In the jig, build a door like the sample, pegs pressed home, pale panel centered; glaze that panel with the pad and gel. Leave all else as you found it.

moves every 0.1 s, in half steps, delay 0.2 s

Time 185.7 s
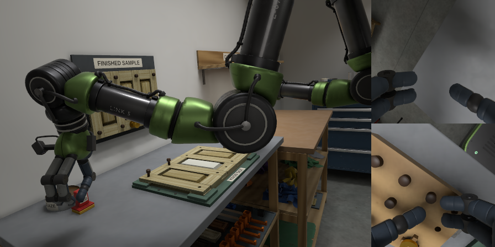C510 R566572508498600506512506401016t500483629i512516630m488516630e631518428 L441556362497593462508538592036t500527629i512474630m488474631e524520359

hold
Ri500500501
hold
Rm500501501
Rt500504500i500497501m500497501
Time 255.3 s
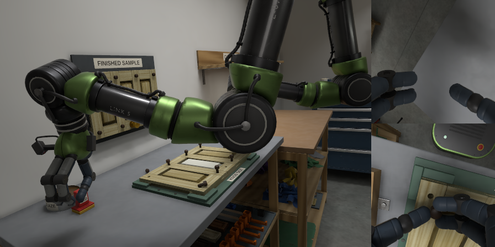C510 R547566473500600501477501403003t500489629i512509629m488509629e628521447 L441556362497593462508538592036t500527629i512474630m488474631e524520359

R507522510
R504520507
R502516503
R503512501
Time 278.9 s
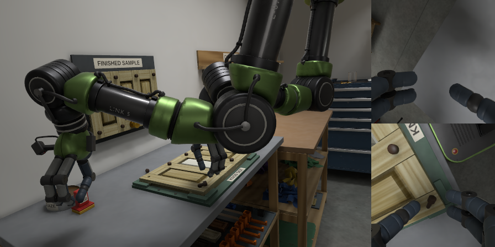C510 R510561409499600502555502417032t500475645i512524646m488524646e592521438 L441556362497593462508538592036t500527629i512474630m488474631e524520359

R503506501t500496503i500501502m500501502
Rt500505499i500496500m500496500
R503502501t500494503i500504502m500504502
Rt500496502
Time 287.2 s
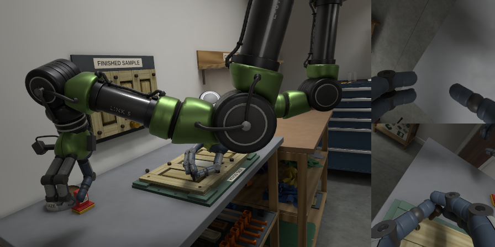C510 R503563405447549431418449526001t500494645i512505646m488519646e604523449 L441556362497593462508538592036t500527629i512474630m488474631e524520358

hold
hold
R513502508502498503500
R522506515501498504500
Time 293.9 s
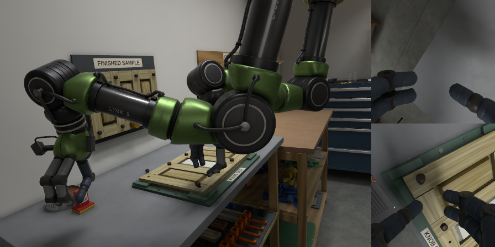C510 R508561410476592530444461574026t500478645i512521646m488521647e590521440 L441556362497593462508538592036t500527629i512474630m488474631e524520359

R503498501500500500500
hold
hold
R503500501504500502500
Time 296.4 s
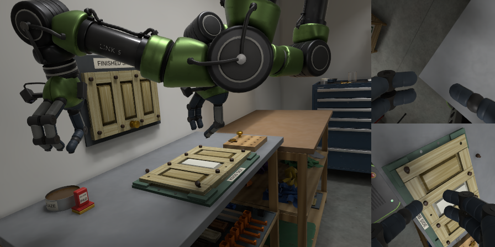C510 R509533410475591534445458573026t500478645i512521646m488521647e590496440 L441528362497593462508538592036t500527629i512474630m488474631e524495359

hold
hold
L503496501
R503498501
hold
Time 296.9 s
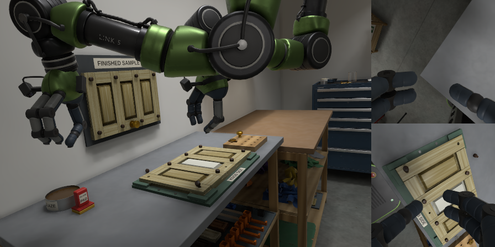C510 R509531410475591534445458573026t500478645i512521646m488521647e590491440 L441526362497593462508538592036t500527629i512474630m488474631e524490359

R503498501505494504500
R503496498511482510500
R502506499513460513500
R501524497512434514500
R498544497507412510500
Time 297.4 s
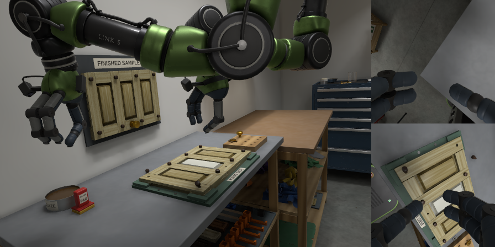C510 R509531410472589535444455569026t500478645i512521646m488521647e591491440 L441526362497593462508538592036t500527629i512474630m488474631e524490359

R496558498502400503500
R493562497499396496500
R492564498499396491500
R491564497500396488500
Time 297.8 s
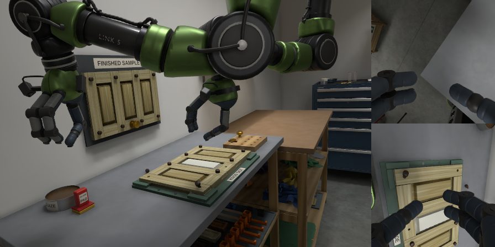C510 R507537409453585521422448535026t500478645i512521646m488521647e597492442 L441526362497593462508538592036t500527629i512474630m488474631e524490359

R491564497502396484500
R489562495507396478500
R491558494513400472500
R490556492521406467500
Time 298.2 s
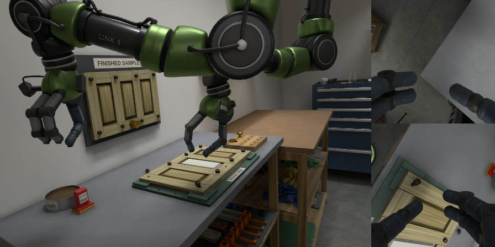C510 R505549408455589491413454482026t500478645i512521646m488521647e595492443 L441526362497593462508538592036t500527629i512474630m488474631e524490359

R490554492531414463500
R492546491537432461500
R495534492537456466500
R499520496532478476500
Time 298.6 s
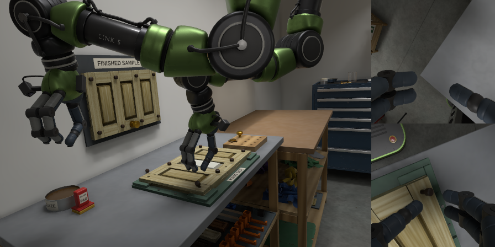C510 R503561407485598484436478427026t500478645i512521646m488521647e577486434 L441526362497593462508538592036t500527629i512474630m488474631e524490359

hold
hold
R506498501502500499500
R503498501
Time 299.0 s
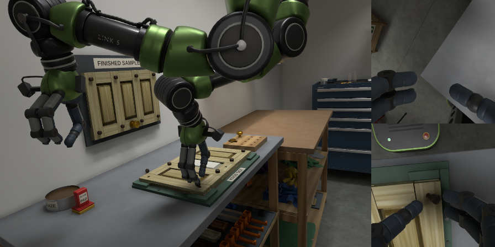C510 R503564406500600499445499416026t500478645i512521646m488521647e567481428 L441526361497593462508538592036t500527629i512474630m488474631e524490359

hold
hold
hold
hold
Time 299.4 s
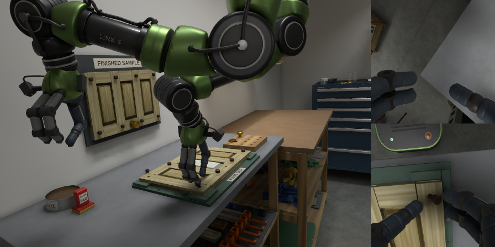C510 R503564406500600500445500416026t500478645i512521646m488521647e567481428 L441526362497593462508538592036t500527629i512474630m488474631e524490359

R504506502
R504514502
R504520502
R504520502
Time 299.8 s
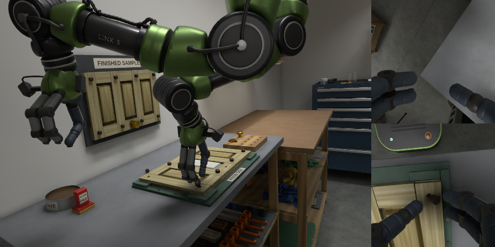C510 R503565406500600500445500416026t500478645i512521646m488521647e567480428 L441526362497593462508538592036t500527629i512474630m488474631e524490359

R505518504
R505514504
R506508506
R506504506
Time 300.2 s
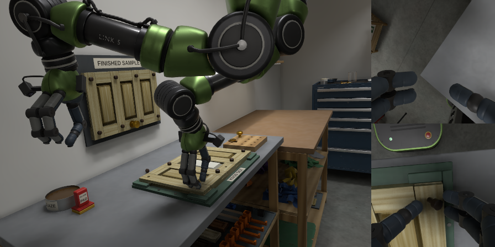C510 R503568406500600500445500416026t500478645i512521646m488521647e565480427 L441526362497593462508538592036t500527629i512474630m488474631e524490359

R507500507
R507498507
R507496507
R507496507
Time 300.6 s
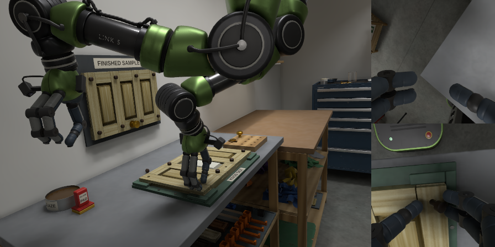C510 R504570408500600500445500416026t500478645i512521646m488521647e566480428 L441526362497593462508538592036t500527629i512474630m488474631e524490359

R506494506
R506494506
R506496506
R507496507
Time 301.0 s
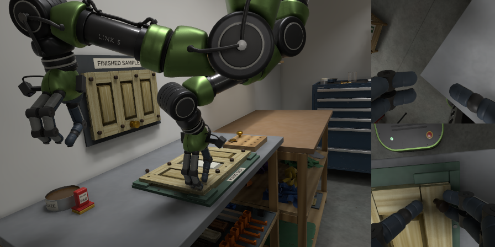C510 R504569409500600500445500416026t500478645i512521646m488521647e568481429 L441526362497593462508538592036t500527629i512474630m488474631e524490359

hold
R506496506
hold
R505498504
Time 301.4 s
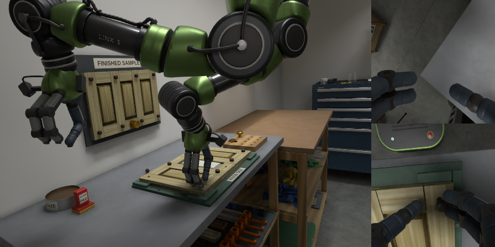C510 R505569409500600500445500416026t500478645i512521646m488521647e569482429 L441526362497593462508538592036t500527629i512474630m488474631e524490359

hold
R504498502
hold
Rm500499500
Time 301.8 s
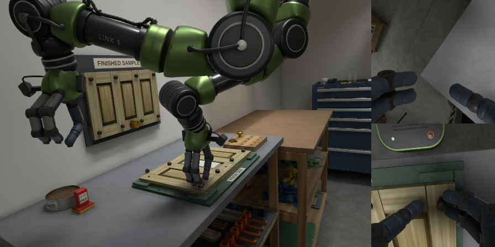C510 R505568410500600500445500416026t500478645i512521646m488521647e569482430 L441526362497593462508538592036t500527629i512474630m488474631e524490359

hold
R503498501499502503500t500495500i500505500m500504500
R501492497496502505500t500487500i500513500m500514499
R499486496490500507500t500480500i500521500m500522499
R501474497485500510500t500481500i500520500m500520500
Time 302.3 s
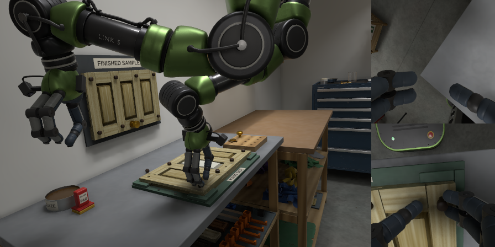C510 R505568410500600500445500417030t500476645i512523646m488523647e570483430 L441526362497593462508538592036t500527629i512474630m488474631e524490359

R501464497480498513500t500487500
R496462479482486512500
R488468456487470509500
R479484435497460502500
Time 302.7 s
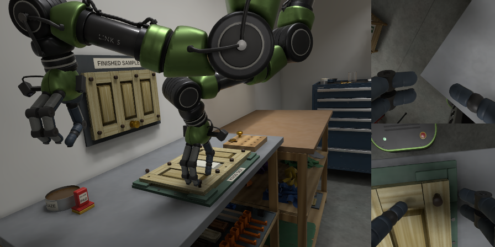C510 R505565409495600492445490417069t500456646i512543647m488543647e575485433 L441526362497593462508538592036t500527629i512474630m488474631e524490359

R478502433506460498500
R484518451509472496500
R494526476509486496500
R501526494508496497500
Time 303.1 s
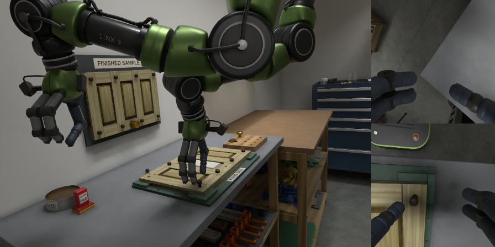C510 R502561400494599487463485408073t500454646i512545647m488545647e573484430 L441526362497593462508538592036t500527629i512474630m488474631e524490359

R503524501506500498500
R507528503506500498500
R508536502506500498500
R511544502504500499500
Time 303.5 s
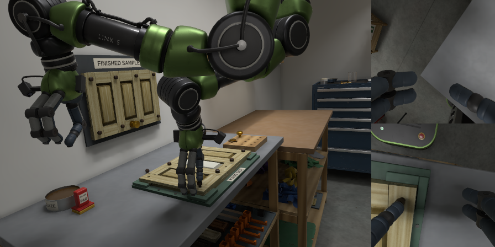C510 R500565397497600492469492405075t500453645i512545647m488545647e568480425 L441526362497593462508538592036t500527629i512474630m488474631e524490359

R512550504502500499500t500502501
R513548506
Rt500503503
hold
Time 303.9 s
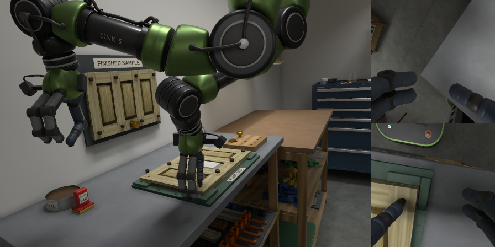C510 R500567397499600501469501405075t500452643i512545647m488545647e562475420 L441526361497593462508538592036t500527629i512474630m488474631e524490359

hold
R510532508t500504504
R507526503
R504526502
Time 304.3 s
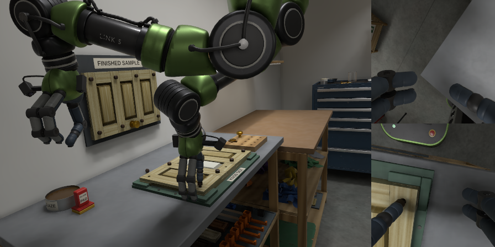C510 R501567397499600504469503405075t500453644i512545647m488545647e561475419 L441526361497593462508538592036t500527629i512474630m488474631e524490359

R503528501t500504503
R504530502t500506502
R504532502
R506536506t500508502
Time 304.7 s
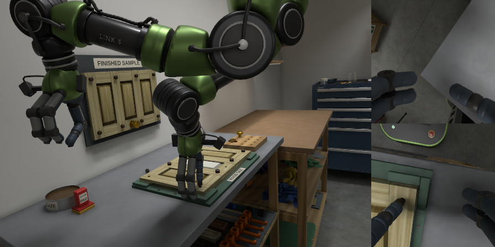C510 R500567396500600503469502405077t500451646i512545647m488545647e561475419 L441526362497593462508538592036t500527629i512474630m488474631e524490359

R509538506t500509501
hold
Rt500510501
hold
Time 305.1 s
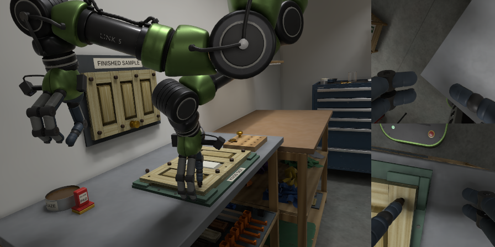C510 R500567396500600503468503405077t500451646i512545647m488545647e560474419 L441526362497593462508538592036t500527629i512474630m488474631e524490359

Rt500510501
hold
Rt500510501
R508538504t500511502
R508540504
R508542504
Rt500511502
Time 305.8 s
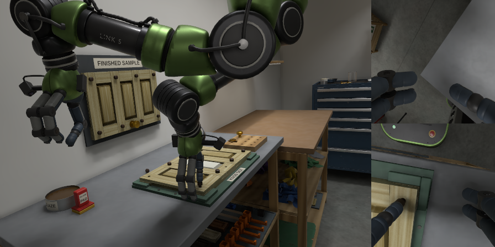C510 R500567396500600504468503405075t500452645i512545647m488545647e560474419 L441526362497593462508538592036t500527629i512474630m488474631e524490359

hold
Rt500512502
hold
hold
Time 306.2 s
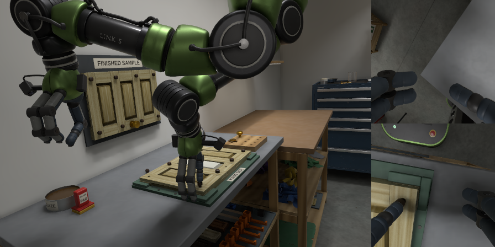C510 R500567396500600504468504405075t500453645i512545647m488545647e560473418 L441526361497593462508538592036t500527629i512474630m488474631e524490359

R508532502t500513502
R507524500
R508524497t500513502
R508524497
R509526496
R509524496
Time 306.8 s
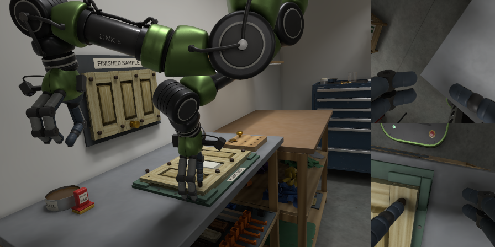C510 R500567396500600503469503405073t500454646i512545647m488545647e561475419 L441526362497593462508538592036t500527629i512474630m488474631e524490359

R511526498t500509501
R509530499
R510530501
Rt500509500
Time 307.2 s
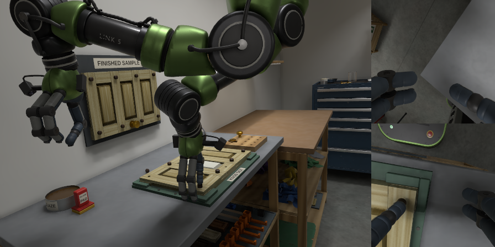C510 R501568396499600501469501405072t500455646i512545647m488545647e562475419 L441526362497593462508538592036t500527629i512474630m488474631e524490359

hold
Rt500508500
hold
R508524502 L502498503498502501500
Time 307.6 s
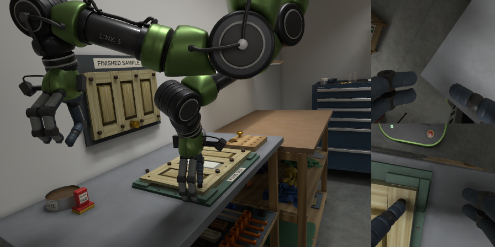C510 R501568396499600502469502405072t500455645i512545647m488545647e562475419 L441526362497593462508538592036t500527629i512474630m488474631e524490359

R505500504 L507496522491514501500
R504472514t500507501 L512498547485532503500
R523456550 L522512584483558504500
R545448590492502503500t500498500 L528528611489580505500
R571464626492502503500t500494499 L535540626493594504500
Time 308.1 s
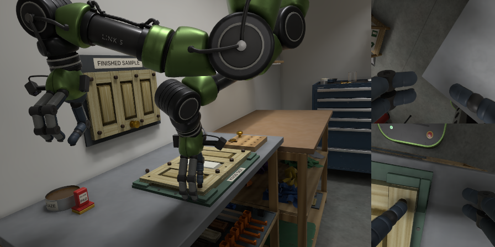C510 R501567396499600500469500405068t500460646i512545647m488545647e564477421 L441526365493591459514542590036t500527629i512474630m488474631e525490360

R579478639491502504500t500493499 L535542623495598503500
R580490644496500501500 L531542613498600504500
R577494643504500499500 L525540601498600504500
R576496641508500497500 L522538591498602504500
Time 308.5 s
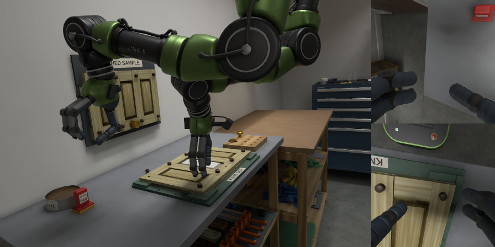C510 R510560414498600495468494405071t500456646i512545647m488545647e583489436 L445531385470588463555548568036t500527629i512474630m488474631e531491363

R576496641508502497500 L520536585498602504500
R578496640 L518534579500602500500
R579496642504500499500 L518530574501602494500
R579496642 L516526571500602493500
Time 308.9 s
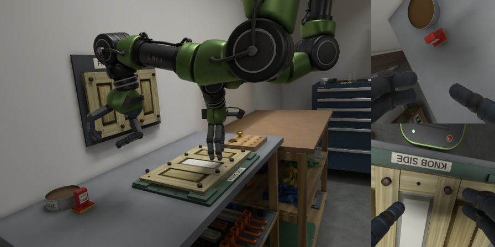C510 R524559442499600496468496405073t500454645i512545647m488545647e605493448 L449539404450586489585551517036t500527629i512474630m488474631e536492364

R577496643 L513524568499602491500
R576496641 L512524562497600492500
R576496641 L510522558497600492500
R576496641 L509522554495600492500
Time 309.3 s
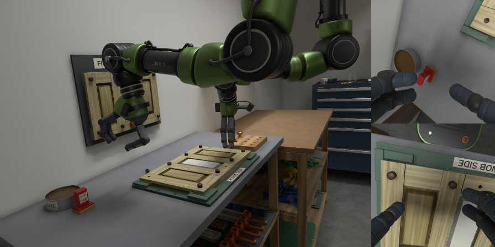C510 R537558467499600497468497405073t500454645i512545647m488545647e620493448 L452544417457588518581547464036t500527629i512474630m488474631e533491367

R576496641 L509520554492602491500
R577496643504500499500 L508518552483600489500
R577494643 L507516551475598490500
R577494643 L507514548466594491500
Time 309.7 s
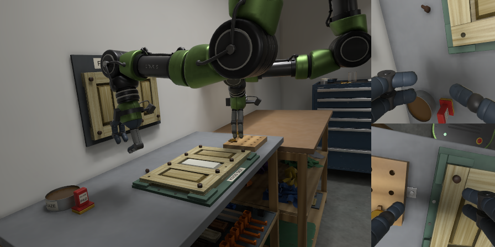C510 R551557492499600497469497405073t500454645i512545647m488545647e624492441 L453548428479591535547541422036t500527629i512474630m488474631e526489373

R576494641 L509514547459592496500
R576496641 L509514547461592502500
R573496636 L510514548467594505500
R561496615504500499500 L512514547478598507500
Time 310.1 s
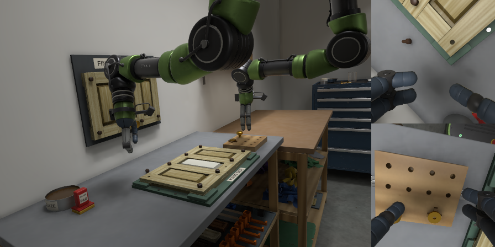C510 R562556514499600498469497405073t500454645i512545647m488545647e619492439 L455551435499597524503524403036t500527629i512474630m488474631e520485382

R547496586 L511514546487600506500
R527496549 L512516544492600505500
L510516544494600506500
R503498505 L510518544496600508500
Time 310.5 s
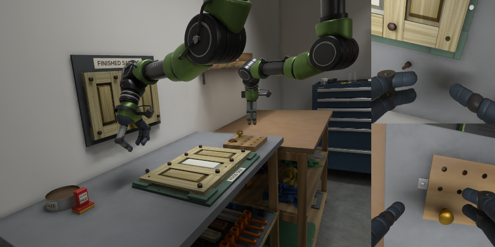C510 R573556535499600499469498405073t500454645i512545647m488545647e612493444 L456553443505600507448508415036t500527629i512474630m488474631e519482390

L510518544497602509500
L512520544499600510500
L511520543501594509500
R501498497 L509524535502578506500
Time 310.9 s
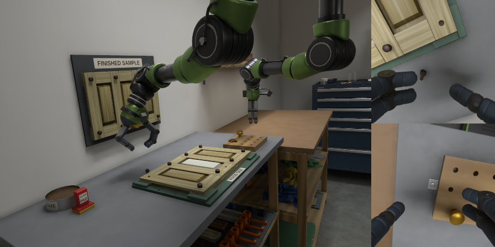C510 R575556538499600499469499405073t500454645i512545647m488545647e611493445 L458557452503600500405502468036t500527629i512474630m488474631e524484389

L506524524502558506500
L503518512502534503500
hold
hold
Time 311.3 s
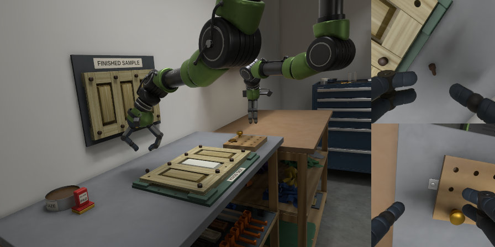C510 R575556538499600500469499405073t500454645i512545647m488545647e611493445 L459561459498600500401498513036t500527629i512474630m488474631e526485388

hold
hold
hold
hold
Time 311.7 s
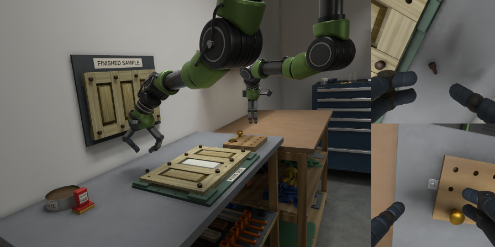C510 R575556538499600500469499405073t500454645i512545647m488545647e611493445 L459562459498600500401498516036t500527629i512474630m488474631e526485387

R499498496 L499500496
hold
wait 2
Lt500501501i500499501
R501500497 Lt500507506i500494506m500494505
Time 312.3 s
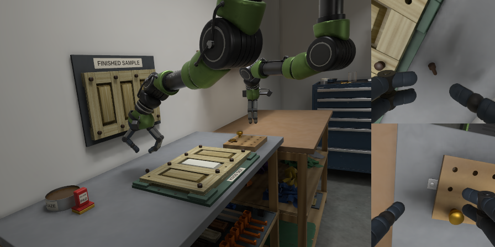C510 R574556537499600500469499405073t500454645i512545647m488545647e611493445 L459562459498600500401498516036t500527629i512474630m488474631e526485387

Lt500521515i500480515m500480514
Lt500537516i500464516m500463516
Lt500537510i500460510m500460510
Lt500524503
Lt500514499i500487499m500487499
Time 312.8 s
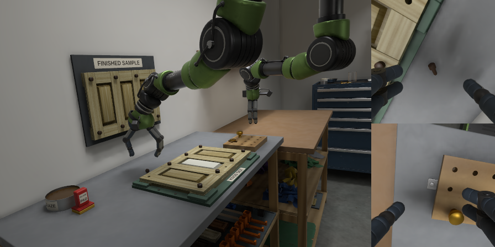C510 R574556537499600500469499405073t500454645i512545647m488545647e611493445 L459562459498600500401498516092t500555646i512446647m488446647e526485387

hold
Lt500503499
Lt500496500i500503500m500504500
Lt500488500i500511500m500512500
L502500496
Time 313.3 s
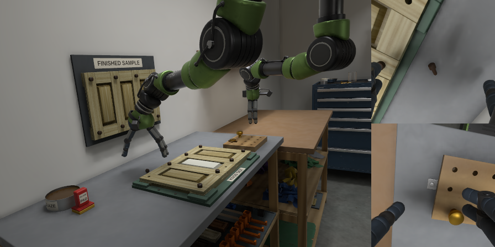C510 R574556537499600500469499405073t500454645i512545647m488545647e611493445 L459562459498600500401498516126t500575646i512427647m488426647e526485387

L503504498t500490499i500510499m500510499
L503506498t500490499i500510499m500510499
L502508499t500490499i500510499m500511499
L501506497t500489500i500511500m500512500
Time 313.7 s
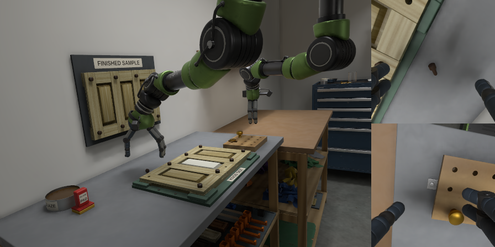C510 R574556537499600500469499405073t500454645i512545647m488545647e611493445 L459562459498600500401498516107t500563646i512438647m488439647e526485387

L502508496t500488500i500512500m500513500
L502510496t500488500i500513500m500513500
L503512498t500488500i500512500m500512500
L502512499t500488500i500512500m500512500
